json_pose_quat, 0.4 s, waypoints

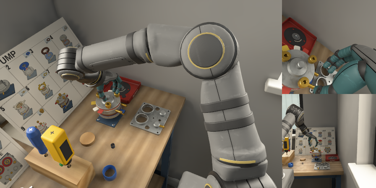R 464 -208 153, 1 0 -100, -25 -97 0, 36, tips 13 15 104, 20 63 105, 5 63 106. Base. Camera 143 204 638, 33 -64 -69, -90 -43 -3
{"arm": {"position": [0.464, -0.208, 0.153], "rotation": [0.001, 0.992, -0.127, 0.004], "gripper": 0.036, "thumb": [0.013, 0.015, 0.104], "index": [0.020, 0.063, 0.105], "middle": [0.005, 0.063, 0.106]}, "base": [0.000, 0.000, 0.000]}

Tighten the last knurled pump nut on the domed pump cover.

{"arm": {"position": [0.401, -0.229, 0.196], "rotation": [0.001, 0.998, -0.062, 0.002], "gripper": 0.035, "index": [0.019, 0.063, 0.106]}}
